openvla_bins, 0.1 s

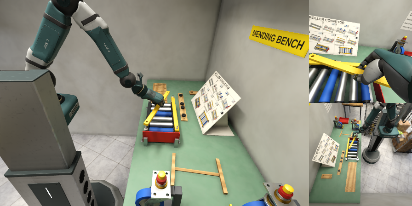R 23 10 867, 19 50 85, 91 24 -34, 9, tips 15 30 124, 15 63 126, 7 44 64. Base. Camera 654, 2 -86 -52

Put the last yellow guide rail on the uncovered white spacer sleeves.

128 128 128 128 128 128 0 128 128 128 128 128 128 128 128 128 113 128 135
